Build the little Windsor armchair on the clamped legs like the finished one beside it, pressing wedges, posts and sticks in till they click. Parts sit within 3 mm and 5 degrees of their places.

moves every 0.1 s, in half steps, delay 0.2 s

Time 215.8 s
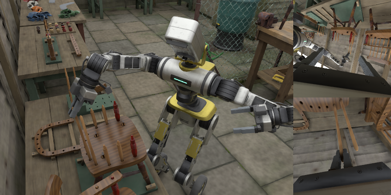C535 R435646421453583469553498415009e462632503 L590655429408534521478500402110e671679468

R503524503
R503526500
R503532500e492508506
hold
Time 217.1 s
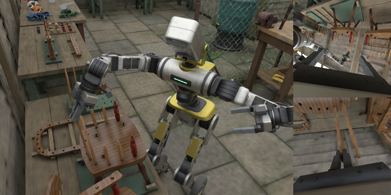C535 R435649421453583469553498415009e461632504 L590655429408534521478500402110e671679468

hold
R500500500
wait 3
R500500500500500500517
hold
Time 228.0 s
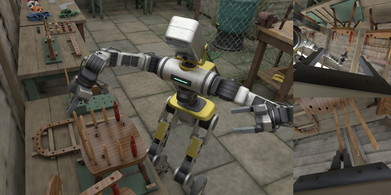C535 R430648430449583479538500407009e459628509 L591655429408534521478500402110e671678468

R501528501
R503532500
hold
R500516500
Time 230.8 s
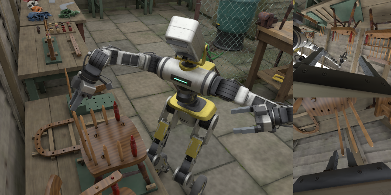C535 R435639434449583479538500407026e459624512 L591655429408534521478500402110e671678468

R467490621500500503500e448486620
R465496625e460488625
R467500624500502500500e467506621
R464504624500502500500e475514621
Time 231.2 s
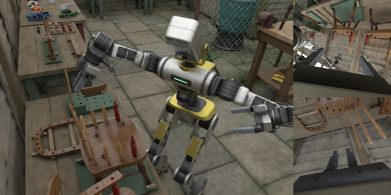C535 R432634457447582478538500408026e449621536 L590655429408534521478500402110e671678468

R461514624501500501500e482526619
R459524619501500501504e485546613
R456538614500500500500e490560605
R454550608499500501500
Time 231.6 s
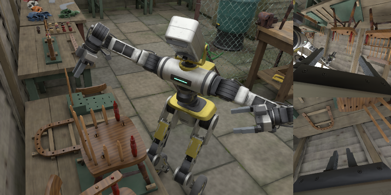C535 R425635485446581478538500408027e445627562 L591655429408534521478500402110e671679468

R454558605500502503500
R453560603500502503504
R455562601
R453562603
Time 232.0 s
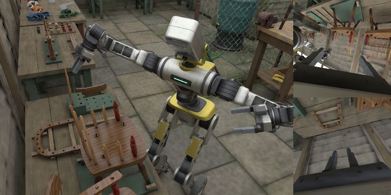C535 R415647509444580477538500407034e447644584 L590655429408534521478500402110e671678468

R453560603500500503500
R453560603
R453560603500502503500e556572557
R453560603500502503500e556568546
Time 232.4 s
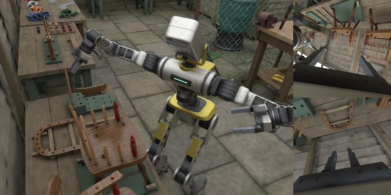C535 R406660532443579477538500408034e458661601 L590655429408534521478500402110e671678468

R455562601499500501500e557558539
R453562603499500501500e556550532
R455560598500500503500
R459558594500500503500
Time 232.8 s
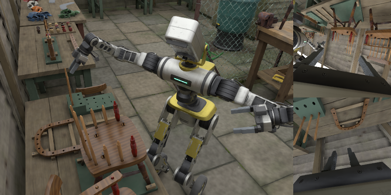C535 R396674554442578476538499407034e471674610 L591655429408534521478500402110e671678468

R467554577
R477548553e523522505
R486538528501502501500
R493526513
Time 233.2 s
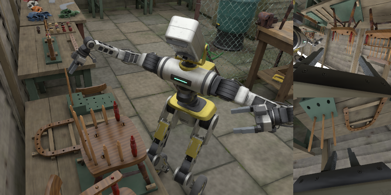C535 R388687573441577475538500407034e478680613 L591655429408534521478500402110e671678468

R499516504
R500510500500500500500
hold
R500500500
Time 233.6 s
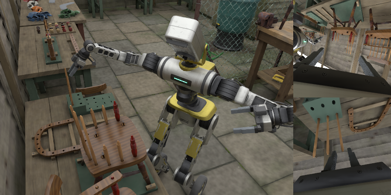C535 R387692576440577476537500407034e480681613 L590655429408534521478500402110e671678468

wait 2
R499502499
R489516495
R477530489
R473536488
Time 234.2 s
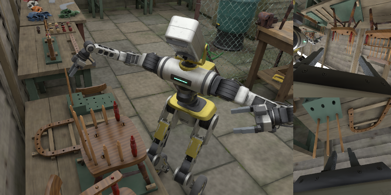C535 R387693576440577476537500407034e480681613 L591655429408534521478500402110e671678468

R474532489
R481522490499500501500
R489514495
R494508497
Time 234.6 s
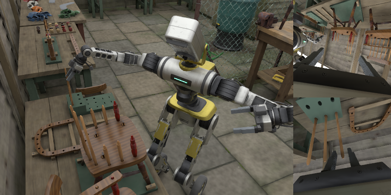C535 R381700573440577476537500407034e477680612 L590655429408534521478500402110e671678468

R497504500e497506497
Re500508497
R500502500
hold
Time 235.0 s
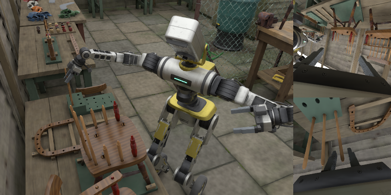C535 R380702573440576476537500407034e477681611 L590655429408534521478500402110e671678468

R500500500500500500466
hold
hold
hold
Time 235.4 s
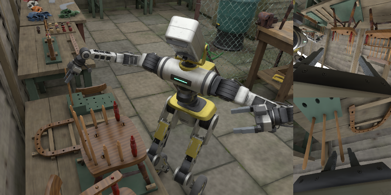C535 R380702573440576476537500407010e477681611 L590655429408534521478500402110e671678468

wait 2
R500472500
R500442500
R501412499e472472492
R500392497e463466486
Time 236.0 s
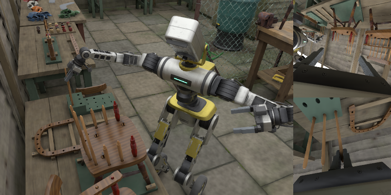C535 R380697573440576476537500407009e475679611 L590655429408534521478500402110e671678468

R504382484e456460479
R511388466501500499500e454456475
R522410435e456454474
R530434406501500496500e459456471
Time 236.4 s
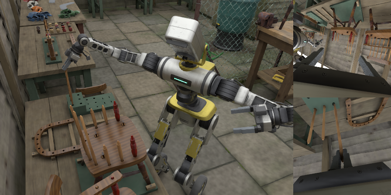C535 R380674571440577476538500407009e466671607 L590655429408534521478500402110e671678468

R534450393e460456467
R535458389501500496500e461456462
R538460389
R538460386501500496500
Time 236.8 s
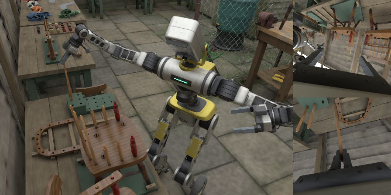C535 R387659550442578477537500407009e457661600 L590655429408534521478500402110e671678468

R538462386
R536460388500498497500
R536460391501498496500
R538460389
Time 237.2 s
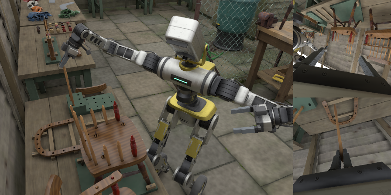C535 R394651525444580478537500407009e449648588 L590655429408534521478500402110e671678468

R536460388500500497500
R536462388500500497500e492436408
R539468388503500497500e500440408
R544472386e507448404
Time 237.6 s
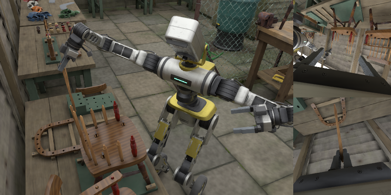C535 R402642500447582479537500407009e444634568 L590655429408534521478500402110e671678468

R545482385e513458404
R546490386499498499500
R549496386
R549500386
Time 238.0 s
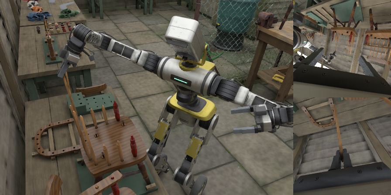C535 R411637474448583480537501407009e446624546 L591655429408534521478500402110e671678468

R546502392
R542504402e543486413
R534510425
R525516449
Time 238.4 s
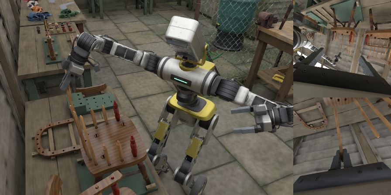C535 R421637450449583479538500407009e454620524 L590655429408534521478500402110e671678468

R514518472
R505516489500500500500
R501510499
R501506501
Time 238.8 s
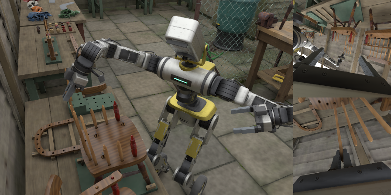C535 R425640439448583479537500407009e456621518 L590655429408534521478500402110e671678468

hold
hold
hold
R499510501
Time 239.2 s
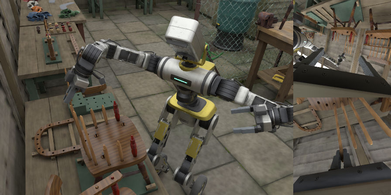C535 R425642439448583479537500407009e456622518 L591655429408534521478500402110e671678468

R500520503
R503526503
R503526503
R501526501
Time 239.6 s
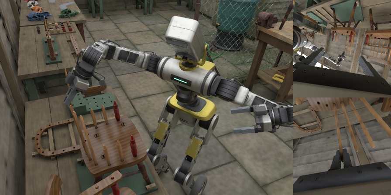C535 R426645440448583479537500407009e454623519 L590655429408534521478500402110e671678468

R501526501
R504524501
R504528501
R501534499
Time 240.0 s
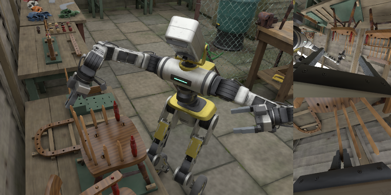C535 R426649440447582478537500407009e453625521 L591655429408534521478500402110e671678468

hold
R497516497
R494498497e508490494
R496494499503500497500
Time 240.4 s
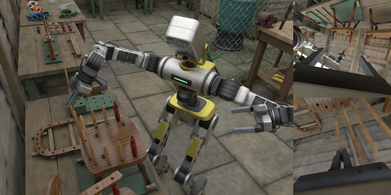C535 R426649440447582478537499407009e453625521 L591655429408534521478500402110e671678468

hold
hold
R500492500
hold
R501500501
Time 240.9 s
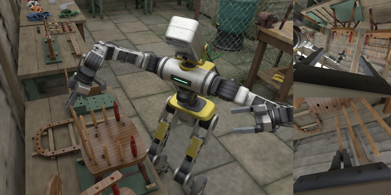C535 R426649440448583479537500407009e453624520 L590655429408534521478500402110e671678468

hold
R500500500
hold
R500500500500500500517
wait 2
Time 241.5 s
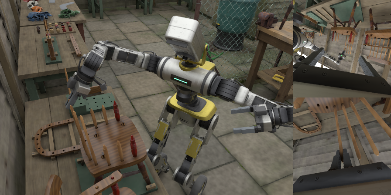C535 R426649440448583479537500407009e453624520 L590655429408534521478500402110e671678468

hold
R501498501
R511478505
R524454512
R532438531499500501500
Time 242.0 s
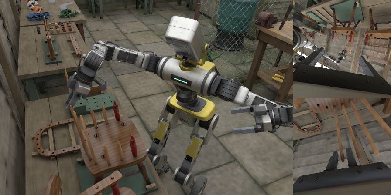C535 R426648440448583479537500407026e454623521 L590655429408534521478500402110e671678468

R529438550
R507456582
R485478611500500503500e466498598
R471492625e462512614
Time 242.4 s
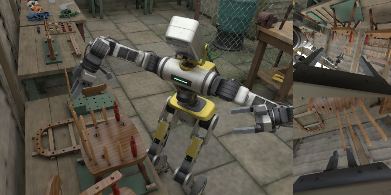C535 R432636449448582478538500407026e453619529 L591655429408534521478500402110e671678468

R468498628e468524614
R465508625499500501500e475536612
R462520622500502503503e480548609
R458532618e489556606
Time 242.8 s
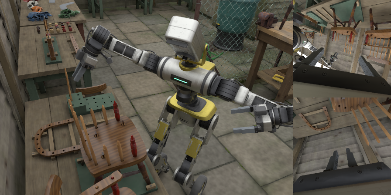C535 R427634476446581478538500407026e446624555 L591655429408534521478500402110e671679468

R454542614500500500505
R452550610499500501500
R452554607
R452556607501500501500
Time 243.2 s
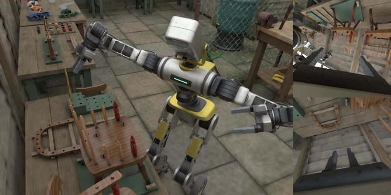C535 R418642502445580477538499407031e446639578 L591655429408534521478500402110e671679468

R452556607501500501503
R452556604
R452554604500502503500
R452554607e553572560
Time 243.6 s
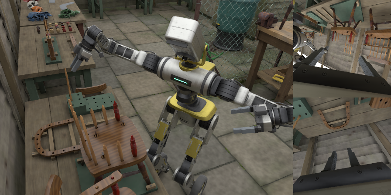C535 R408654526444579477538500407034e454656596 L591655429408534521478500402110e671679468

R454556608500500503500e554568547
R454556605e553562537
R452556604
R451556605500500503500
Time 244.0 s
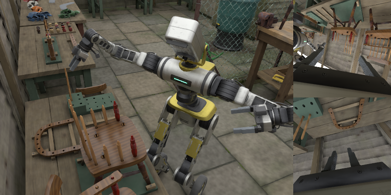C535 R399666550442578477538500407034e466671607 L590655429408534521478500402110e671678468

R452554607
R456552603e531528514
R458552595499502501500e521524507
R466550575e516518504
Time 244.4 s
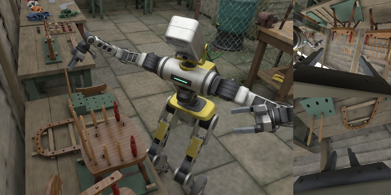C535 R389678573442578476538500407034e475678611 L591655429408534521478500402110e671678468

R477544553500500503500e514514503
R488534527
R496526510
R499514501
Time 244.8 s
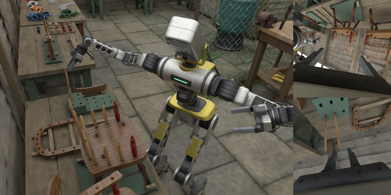C535 R382689588440577476538500407034e478681612 L591655429408534521478500402110e671678468

R500506500
R500504500
hold
hold
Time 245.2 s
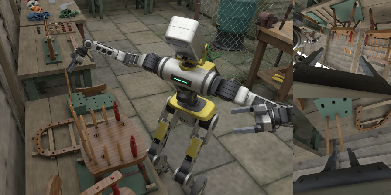C535 R382692589440576476537500407034e479682612 L590655429408534521478500402110e671678468

hold
R489514495
R476530488
R472536486
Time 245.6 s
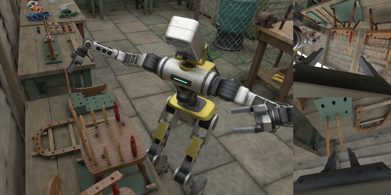C535 R381693589440577476537500407034e478682612 L591655429408534521478500402110e671678468

R473532488
R480524492
R489514495
R494508497
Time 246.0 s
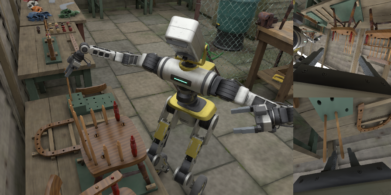C535 R375700586440577476537500407034e476681611 L590655429408534521478500402110e671678468

R497504497
hold
hold
R500500500500500500466
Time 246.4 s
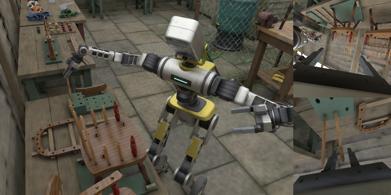C535 R375702586440576476537500407034e475681610 L591655429408534521478500402110e671678468

hold
hold
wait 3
R500472500e489496495
R500440500e483486495
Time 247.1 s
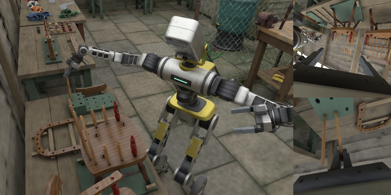C535 R375702586440576476537500407009e475681610 L590655429408534521478500402110e671678468

R500410500e473470493
R500390497e466460489
R507382482e462456485
R515390462501500499500e463458481
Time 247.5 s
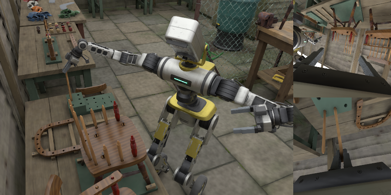C535 R375686586440577476538500407009e470675609 L590655429408534521478500402110e671678468

R524414432
R532438403500500497500
R538456389501500496500
R541462386
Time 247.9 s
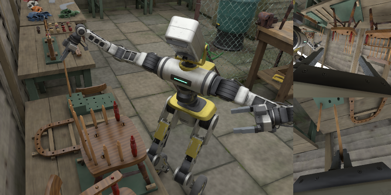C535 R378665574441577476537500407009e463667605 L590655429408534521478500402110e671678468

R541464386500500497500
R541466386501500496500
R541464386
R541464386500500497500
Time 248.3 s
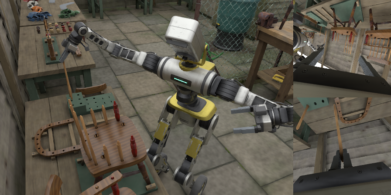C535 R387656549443579477537500407009e456658599 L590655429408534521478500402110e671678468

R541464386500498497500
R541464386501498496500
R541464386501500496500e475434425
R541464386e482432421
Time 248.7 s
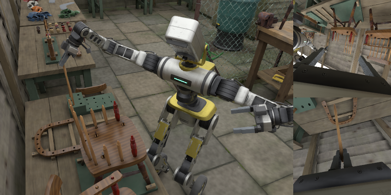C535 R395648523445581478538500407009e448646585 L590655429408534521478500402110e671678468

R539462388500500497500e487438415
R541468386e494442408
R545474385
R548478385500500500500
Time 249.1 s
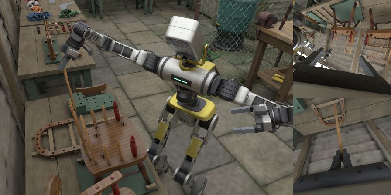C535 R403640498447582479537500407009e444632566 L590655429408534521478500402110e671678468

R548488385
R548496385
R546500389499498499500e527472406
R544502400e530476415
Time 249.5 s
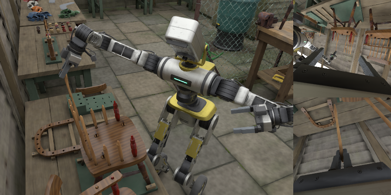C535 R413637472448583480537501407009e446624544 L590655429408534521478500402110e671679468

R536510423
R525518446
R514518472
R507516487
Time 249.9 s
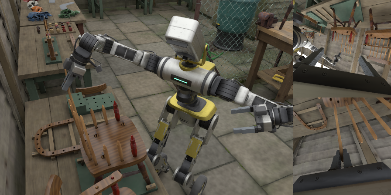C535 R422638452448583479537500407009e451621529 L591655429408534521478500402110e671678468

R503510497
R500506500
hold
R500502500
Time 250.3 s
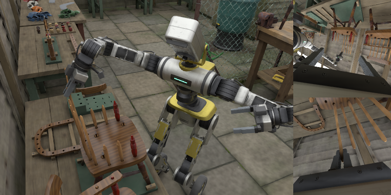C535 R423641449448583479538500407009e451622528 L590655429408534521478500402110e671678468

hold
hold
R501508504
R503518506
R503526503
